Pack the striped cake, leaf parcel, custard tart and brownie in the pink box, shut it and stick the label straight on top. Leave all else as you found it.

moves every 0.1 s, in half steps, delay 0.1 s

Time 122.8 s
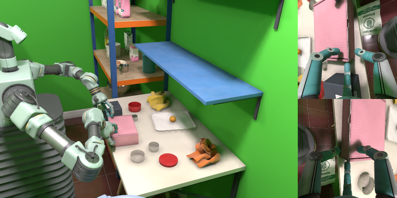C526 R451692533523582553597485480044t500474647i531518647m476514647e444653433 L440688580545582463423515438039t500527647i524486647m476486647e365641652

R513460489494510509500t500503499i495497499m504498498 L475490502482476500500t500491496i489506495m511507495
R528448495486520515500t500508496i484491496m511494494 L462486503469464499500t500484493i481511490m520511490
R547440503478530521500t500504500i495497501m504498500 L453484505461454499500t500479491i476514486m524514486
R566438515470544528500t500502501i493496501m501500502 L445482507451446498500t500505504i506497505m494497505
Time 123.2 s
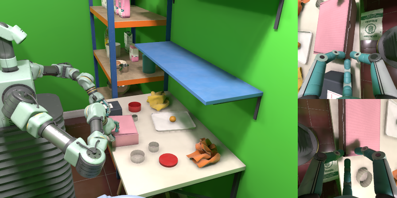C526 R454686531522585547596490474022t500484645i522513645m487508644e447649434 L436686580551577461433507426005t500512641i509495640m492495640e359644653

R581440522466554531500t500495502i493496502m499500503 L439482512442442500500m488493508
R586448526464558528500t500498500m499500500 L436486517436442500500i511493507m489493507
R584454525465558524500t500509497i493496496m510494495 L437488521432444501500t500504501
R572464518468552519500t500517492i487493490m518490488 L437494528427448502500
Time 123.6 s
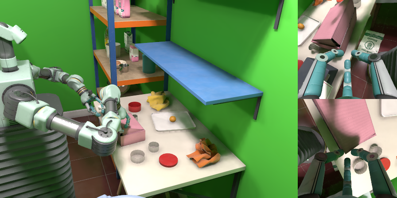C526 R468677534517596523585498447018t500482646i516509647m487508646e457638450 L426683582564563457461478410024t500520647i517490646m483490646e340652655

R561472513474542514500t500518491i484491489m520488487 L440496532423452501500
R540482506482530508500t500509496i491495495m511494494 L443504539421456503500
R526488502487518503500t500502500i501501502m502498500 L446510544419460502500
Rt500491504i507505506m490505506 L450516551417466504500
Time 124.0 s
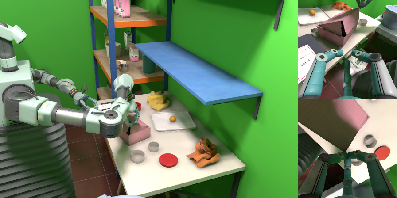C526 R477673536512599505570495429000t500493643i508504641m496503641e462628464 L417683588576544453486439422025t500521646i518490647m482490647e315655654

R506496500i505503505m490505505e502484507 L457520555417470504500
L467520560423476503500e476434521
Rt500496501 L475520558430482501500e502444523
Rt500498501m499500500 L483518553438486501500e516462518
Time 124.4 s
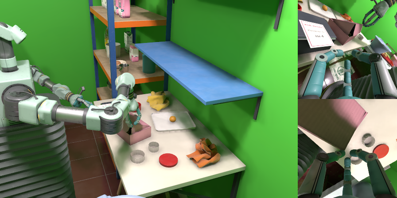C526 R479672536512599503568494427014t500485646i514508646m488508646e462625466 L411685596583525450499412453025t500521646i518490647m482490647e301648654

L490518549440492501500
Rt500498502 L500516543448494501500
L507512537461496500500
L513506524475498500500
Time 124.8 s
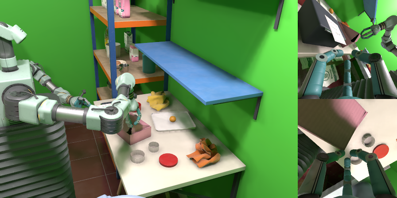C526 R479672536512599503568494427015t500485647i514508646m487508646e462624466 L409689607586507450502401490025t500521646i518490647m482490647e304643657

R499498498 L513500514
L509498504496500501500
hold
Rt500499500
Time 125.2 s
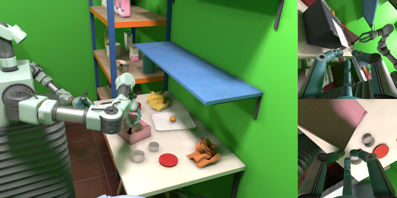C526 R479672536512599503568494427015t500484647i514508646m487508646e462624466 L411690610587503450503400498025t500521646i518490647m482490647e306645656

hold
hold
L499498498
hold
R499498496 L499498496
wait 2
R499498496t500501499
hold
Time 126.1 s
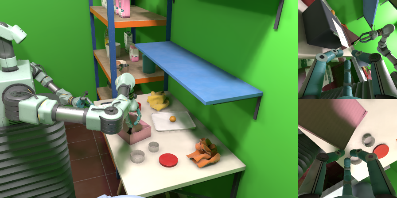C526 R479673536512599503568494427016t500484647i514508646m487508646e462624465 L411690610587503450503400498025t500521646i518490647m482490647e306645656

hold
L507498498
L515498498
L529496499500498500500
L539496500500496500500
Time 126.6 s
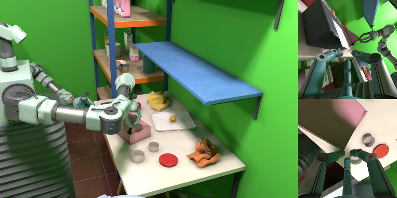C526 R479673536512599503568494427015t500485646i514508646m487508646e462624465 L413690610587503450503400498025t500521646i518490647m482490647e307646656

L543496501
L541498500t500496500i496502500m504502500
L529496499500498500500t500495500i495502500m505503500
L515498498t500495500i495503500m505503500
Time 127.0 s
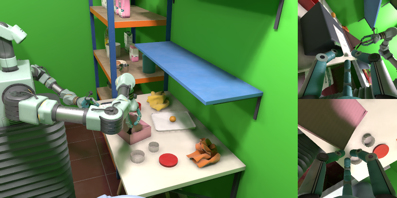C526 R479673536512599503568494427015t500485646i514508646m487508646e462624465 L420690610587503452503400499022t500519646i516491647m484491647e311649656

L505496497t500495500i495503500m505503500
Lt500495500i495503500m505503500
L499494498t500495500i495503500m505503500
Lt500495500i495503499m505503499
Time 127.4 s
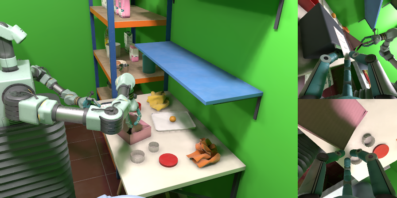C526 R479673536512599503568494427015t500485646i514508646m487508646e462624465 L421690610588503452503400499008t500512646i510494647m490494647e313650656

Lt500495500i495503499m505503499
Lt500499500
L500496498t500497498i496503497m505503497
Lt500494496i492505495m509505494
